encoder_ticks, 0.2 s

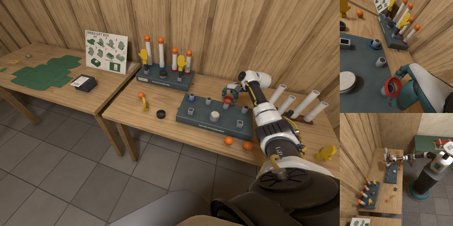R joints 29 50 57 59 -62 -29, 491 -624 130, 0 0 -100, 100 1 0, 51, tips 15 12 124, 24 78 125, 7 78 125, -10 42 56, -22 41 51. Torso joints 420. Base. Head -25 48. Camera 65 -40 721, 60 -28 -75, -42 -91 0
2382,2613,2694,2715,1342,1719,51,15,12,124,24,78,125,7,78,125,-10,42,56,-22,41,51,420,0,0,2048,1764,2595

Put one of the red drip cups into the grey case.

2381,2606,2679,2715,1354,1707,36,16,31,122,23,68,124,6,68,123,-11,43,56,-21,40,52,420,0,0,2048,1764,2595
